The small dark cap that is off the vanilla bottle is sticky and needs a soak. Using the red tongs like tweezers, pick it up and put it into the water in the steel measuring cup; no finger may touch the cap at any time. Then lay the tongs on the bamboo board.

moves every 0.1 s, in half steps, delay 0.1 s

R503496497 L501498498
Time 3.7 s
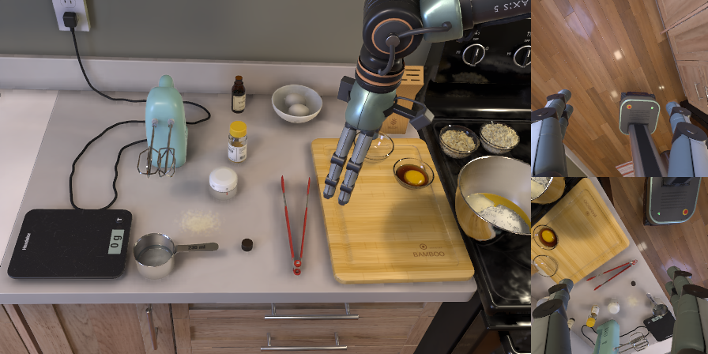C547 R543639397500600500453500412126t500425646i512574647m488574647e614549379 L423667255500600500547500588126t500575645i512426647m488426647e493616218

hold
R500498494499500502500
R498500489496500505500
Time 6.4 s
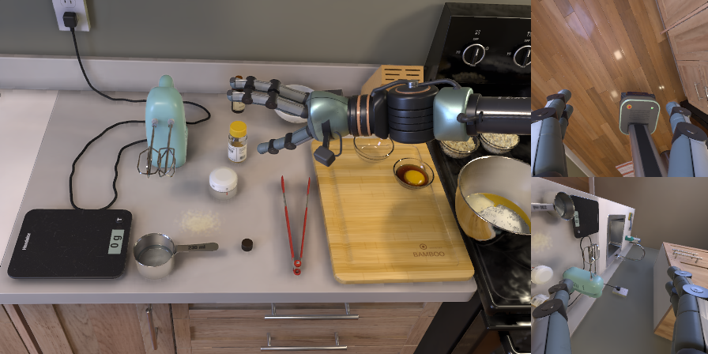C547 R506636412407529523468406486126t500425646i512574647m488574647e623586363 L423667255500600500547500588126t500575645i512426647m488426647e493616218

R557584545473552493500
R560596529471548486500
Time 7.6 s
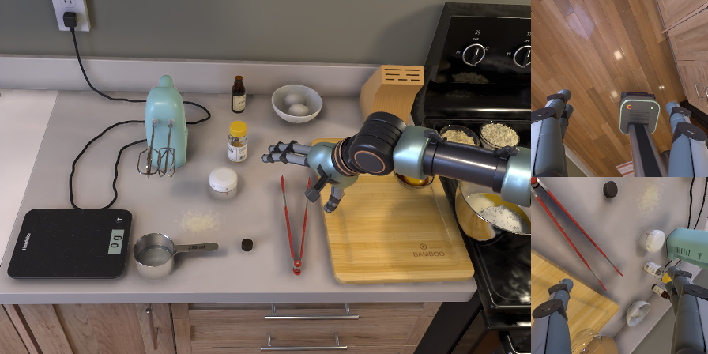C547 R528679422465584541421449535126t500425646i512574647m488574647e611605352 L423667255500600500547500588126t500575645i512426647m488426647e493616218

R502492488489482469500
R501488485489482471500
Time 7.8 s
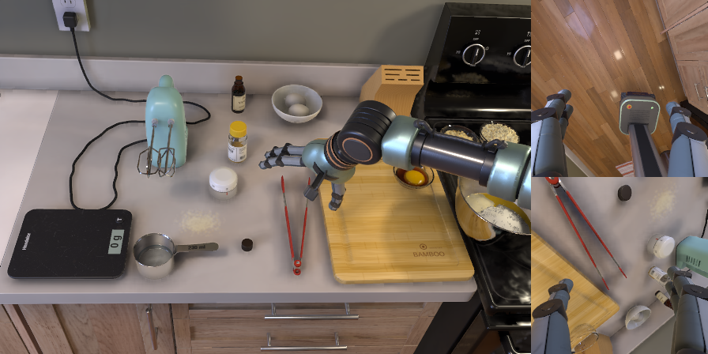C547 R528679421472589536413461530126t500425646i512574647m488574647e607606353 L423667255500600500547500588126t500575645i512426647m488426647e493616218

R502486482488482473500
R502484482487480475500
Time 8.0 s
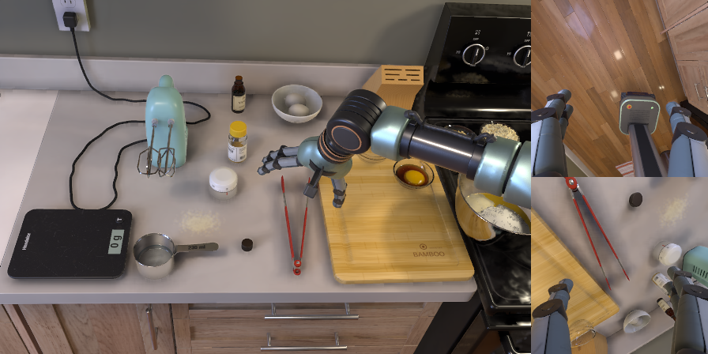C547 R528678419480593531408471526126t500425646i512574647m488574647e604606354 L423667255500600500547500588126t500575645i512426647m488426647e493616218

R502482482486480478500
R500482481487482483500
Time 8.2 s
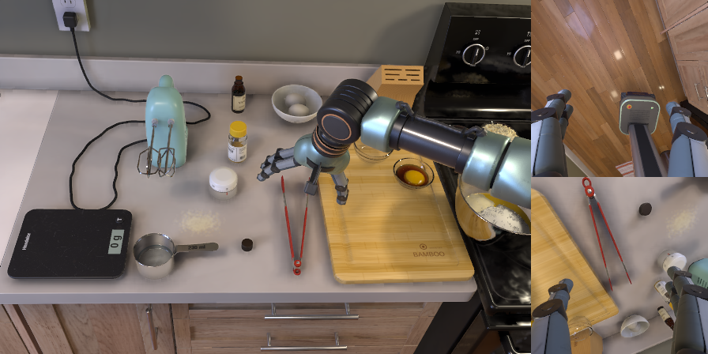C547 R529676417486596525404481520126t500425646i512574647m488574647e600607355 L423667255500600500547500588126t500575645i512426647m488426647e493616218

R500482481488484485500
R502482482490486486500
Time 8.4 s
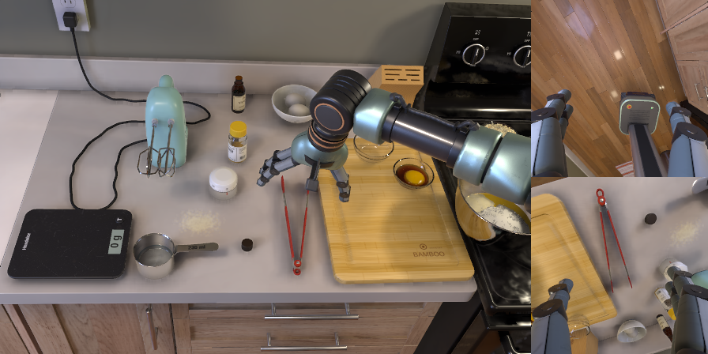C547 R529675415490598519402488514126t500425646i512574647m488574647e598607356 L423667255500600500547500588126t500575645i512426647m488426647e493616218

R501482484489486488500
R501484485491488490500
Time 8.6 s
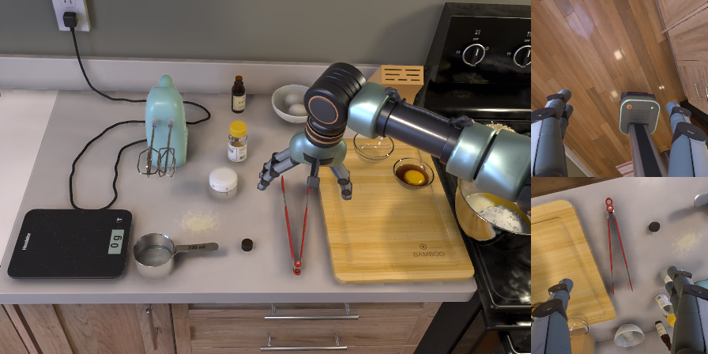C547 R529673413495599515401493509126t500425646i512574647m488574647e596607356 L423667255500600500547500588126t500575645i512426647m488426647e493616218

R500486487492490491500
R501486490494492494500
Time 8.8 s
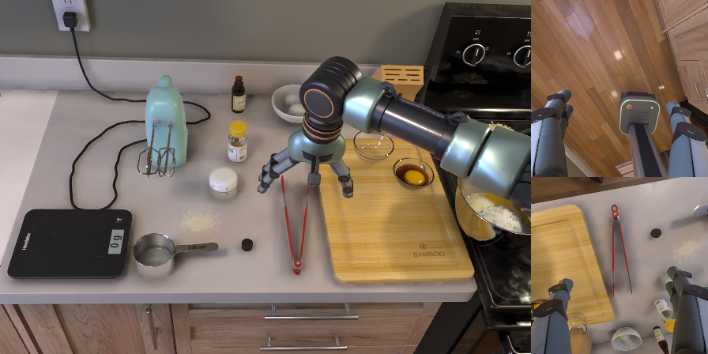C547 R529672412497599511400497505126t500425646i512574647m488574647e594606357 L423667255500600500547500588126t500575645i512426647m488426647e493616218

R501490492495494496500
R502492494497496497500
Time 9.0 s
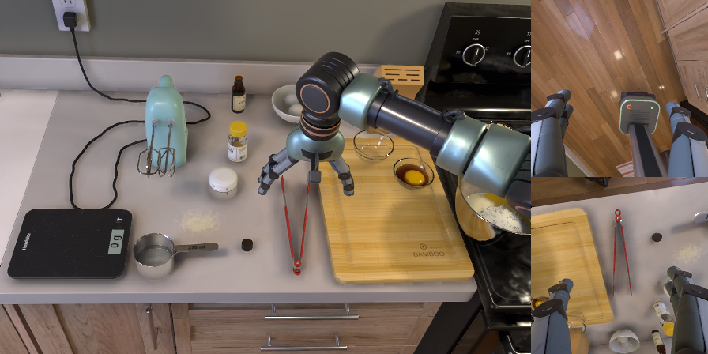C547 R529671411499600509400499502126t500425646i512574647m488574647e593606357 L423667255500600500547500588126t500575645i512426647m488426647e493616218

hold
R501496496
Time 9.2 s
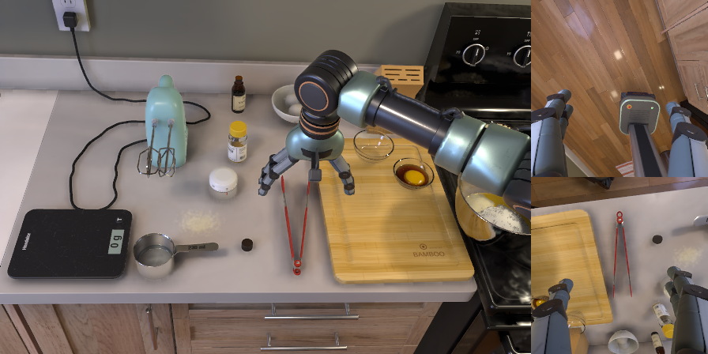C547 R529670411500600508400500501126t500425646i512574647m488574647e592606357 L423667255500600500547500588126t500575645i512426647m488426647e493616218

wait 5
R501496496
R502494494
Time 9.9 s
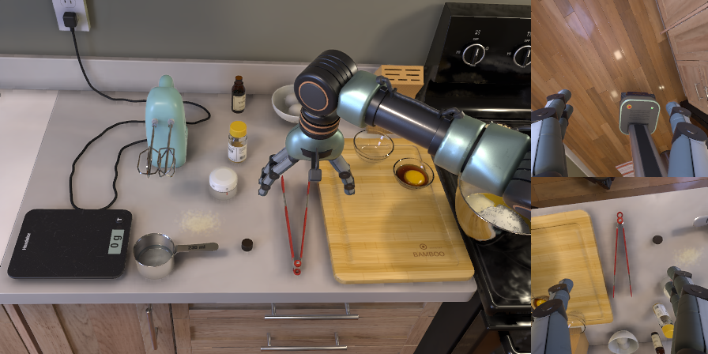C547 R529670411500600508400500501126t500425646i512574647m488574647e592606357 L423667255500600500547500588126t500575645i512426647m488426647e493616218

hold
hold
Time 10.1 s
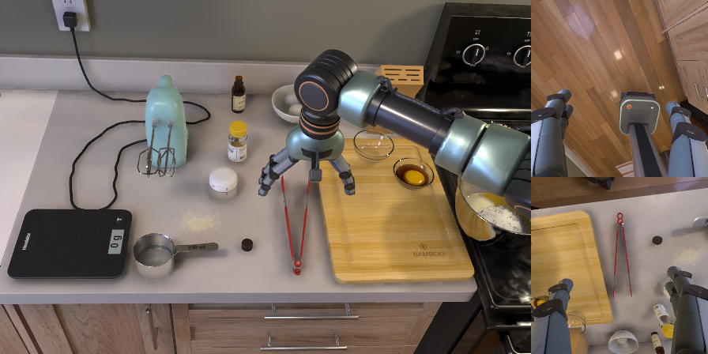C547 R529670410500600508400500501126t500425646i512574647m488574647e592606357 L423667255500600500547500588126t500575645i512426647m488426647e493616218

hold
R499520502t500507500i500493500m500493500
R496540507t500512500i500488500m500488500
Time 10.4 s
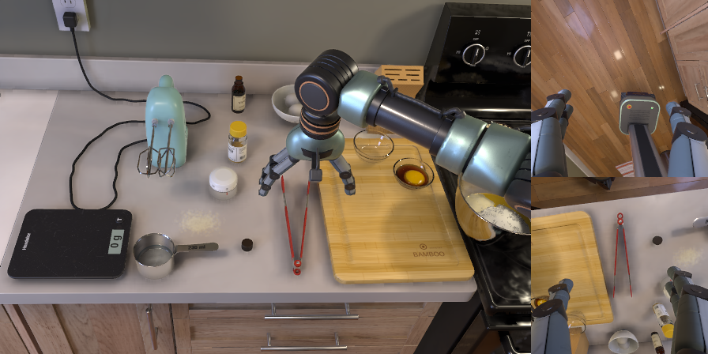C547 R529670410500600508400500501126t500425646i512574647m488574647e592606357 L423667255500600500547500588126t500575645i512426647m488426647e493616218

R493550508i500489500m500489500
R494552511500502500500t500509499i500490499m500490499
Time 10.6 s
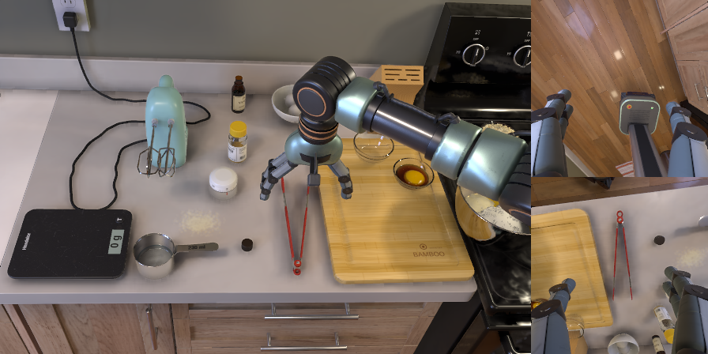C547 R529674411500600508400500501119t500431646i512567647m488567647e590608356 L423667255500600500547500588126t500575645i512426647m488426647e493616218

R495546509t500507500i500489500m500489500
R496536505t500506500i500489500m500489500
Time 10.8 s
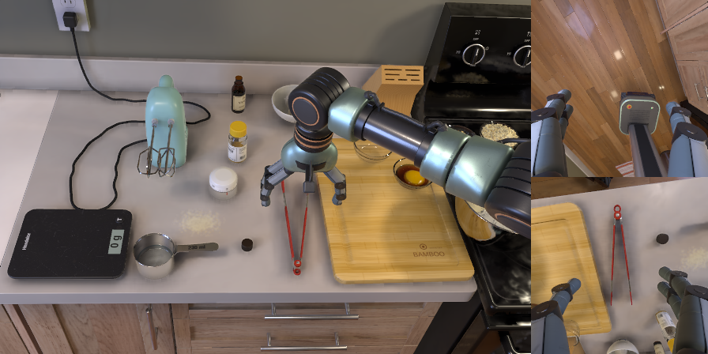C547 R528680413500600507400500501107t500437646i512561647m488561647e586609355 L423667255500600500547500588126t500575645i512426647m488426647e493616218

R500520500502500501500t500506500i500488500m500488500
R501504498t500507500i500489500m500489500
